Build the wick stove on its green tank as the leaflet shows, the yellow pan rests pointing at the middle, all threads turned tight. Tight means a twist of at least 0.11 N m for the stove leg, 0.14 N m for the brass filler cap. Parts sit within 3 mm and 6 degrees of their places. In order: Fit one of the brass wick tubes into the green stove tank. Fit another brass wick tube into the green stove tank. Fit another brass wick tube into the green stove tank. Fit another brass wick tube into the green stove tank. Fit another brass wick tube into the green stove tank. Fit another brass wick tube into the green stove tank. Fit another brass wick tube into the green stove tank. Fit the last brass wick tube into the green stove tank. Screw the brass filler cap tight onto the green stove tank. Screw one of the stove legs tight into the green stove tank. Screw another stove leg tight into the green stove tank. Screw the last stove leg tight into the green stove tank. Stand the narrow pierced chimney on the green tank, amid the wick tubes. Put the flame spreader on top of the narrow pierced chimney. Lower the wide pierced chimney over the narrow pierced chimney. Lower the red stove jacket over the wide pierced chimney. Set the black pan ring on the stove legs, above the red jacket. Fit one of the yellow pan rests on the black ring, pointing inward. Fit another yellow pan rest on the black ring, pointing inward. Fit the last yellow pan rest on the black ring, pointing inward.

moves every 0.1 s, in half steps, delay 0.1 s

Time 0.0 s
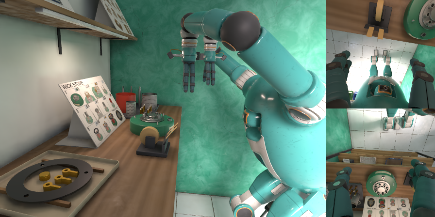C514 R556525514500600499500499400126t500425646i512574647m488574647e577489583 L523527456501600500500500600126t500575645i512426647m488426647e545482387

hold
R500502500 L500502500
Re502494501 Le498494499
Re505484504 L500502500e500488497
R500502500e509476505 L499502502e501482498
R500504500e509474505 Le501478498
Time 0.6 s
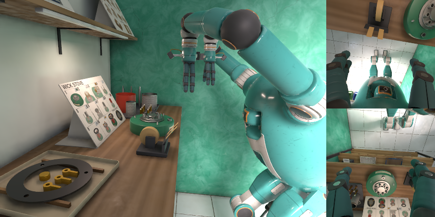C514 R556525514500600499500499400126t500425646i512574647m488574647e578486584 L523527456501600500500500600126t500575645i512426647m488426647e545479387

Re510468503 Le502474497
Re513464503 Le504472498
Re513462503 Le506470499
R500500500e512462501 Le507470501
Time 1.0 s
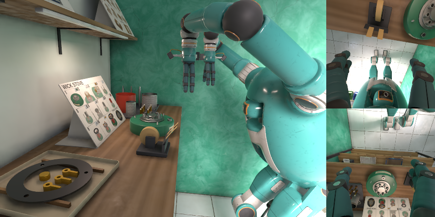C514 R556526514500600499500499400126t500425646i512574647m488574647e580478585 L523527456501600500500500600126t500575645i512426647m488426647e546473386

Re513464500 L500500500e507472501
R502500501e510470500 Le507480501
Re508478499 L500498500
R500496500 L500496500
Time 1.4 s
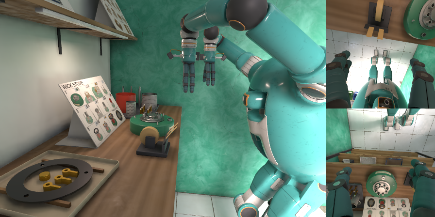C514 R556525514500600499500499400126t500425646i512574647m488574647e582471585 L523527456501600500500500600126t500575645i512426647m488426647e548468386

R500498500
hold
R500498500 L500496500
hold
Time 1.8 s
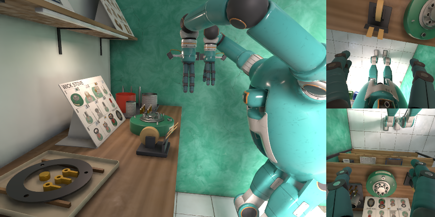C514 R556526514500600499500499400126t500425646i512574647m488574647e582471584 L523527456501600500500500600126t500575645i512426647m488426647e548468386

hold
B502500498
B511500487
B525500470
B539499453
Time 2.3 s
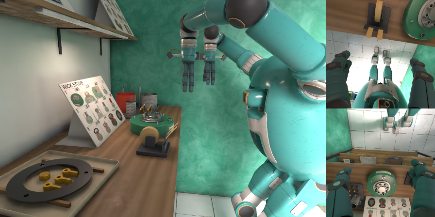C514 R555525515500600499498499400126t500425646i512574647m488574647e583471585 L522526458501600500502500600126t500575645i512426647m488426647e545468388

B549498443
B551498440
B548498442
B539499452
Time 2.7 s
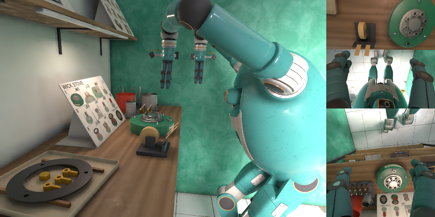C514 R544526528500600499482499402126t500425646i512574647m488574647e584471593 L501527477501600500518500598126t500575645i512426647m488426647e514468404

B527499468
B512500486
hold
hold
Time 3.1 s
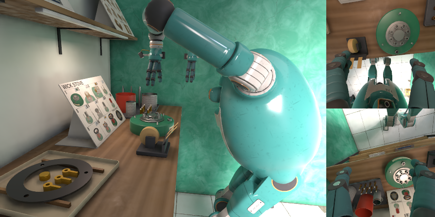C514 R538526538500600499472499404126t500425646i512574647m488574647e585471598 L491527492501600499528500596126t500575645i512426647m488426647e496468418

hold
hold
hold
hold
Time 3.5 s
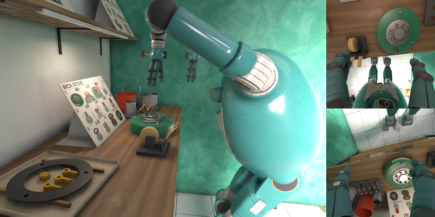C514 R539526537500600499472499404126t500425646i512574647m488574647e585471598 L492527491501600500528500596126t500575645i512426647m488426647e497468417

hold
hold
hold
R495502504t500503500i500497500m500497500 L493500489
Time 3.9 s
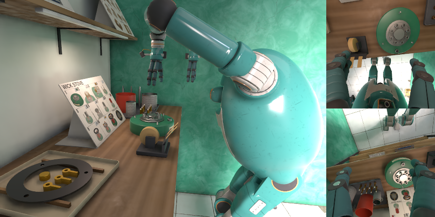C514 R539525537500600499472499404126t500425646i512574647m488574647e585471598 L492527491501600500528500596126t500575645i512426647m488426647e497468417

R491504508t500512500i500489500m500489500 L487498475
R489506511i500488500m500488500 L478498460500494500500
R486508512500502500500t500510499i500489499m500489499 L471500449500488500500
R483510515500504500500t500507499i500490499m500490499 L463504433500482500500
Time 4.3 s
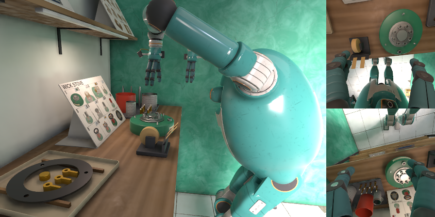C514 R537527539500600499472499404109t500436646i512562647m488562647e585472598 L488526485501600500525500597126t500575645i512426647m488426647e496469409

R480510520500508500500t500506500i500489500m500489500 L455504422500478500500
R476512522500512500500t500506500i500488500m500488500 L450502415500476500500e511506427
R472516523500514503500t500506500i500487500m500487500 L449500412500476500500e516504431
R468520528500516503500t500507500i500488500m500488500 L449500412499476502500e517508432
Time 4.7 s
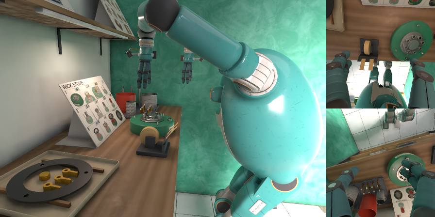C514 R533529543500600499466499406091t500443646i512551647m488551647e584473599 L480527470501600500511500599126t500575645i512426647m488426647e497470397

R463520535499518502500t500508500i500488500m500488500 L448498411499476502500e515512441
R461520533499518502500t500509500i500488500m500488500 L448494411499474502500e519510444
R463524535500518500500t500509500i500488500m500488500 L451496413500476500500e519510449
R461522533500518500500t500509500i500488500m500488500 L456498417500478500500e520508455
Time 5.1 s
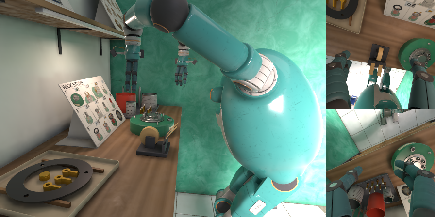C514 R525533550499600498454498411068t500452646i512537647m488537647e583476600 L468527450500600500491500600126t500575645i512426647m488426647e501473383

R461522533499518502500t500509500i500488500m500488500 L459506425500480500500
R461520533500520503500t500512500i500488500m500488500 L471516447499486502500
R461522533500520503500t500512500i500493500m500493500 L483526466
R461524533499518502500t500512500i500495500m500495500 L491518485500498500500
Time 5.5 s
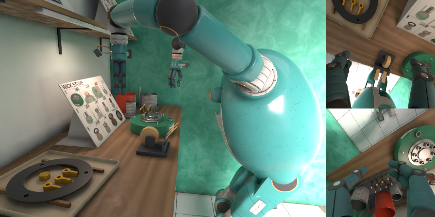C514 R515539558498600498440497420039t500465646i512521647m488521647e580479600 L460529433500600500477500597126t500575645i512426647m488426647e505476374

R461524533499518502500t500512500i500496500m500496500e482504496 L498506496
R461524533499518502500t500509500i500499500m500499500 L500500500
R460522532499518502500t500506498i500494498m500494498
R460524532500520500500t500503500i500499500m500499500
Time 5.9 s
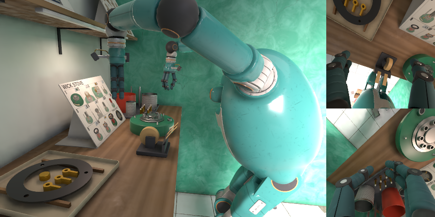C514 R507543564497600497431496428023t500477646i512518647m488518647e577479600 L459530432500600501476499597126t500575645i512426647m488426647e505476373

R460524532502518501500t500505499i500496499m500496499
R461524530500518503500t500512496i500492497m500492497
R461524530499518502500t500501500i500499500m500499500
R460524532499518502500t500498501i500503501m500503501
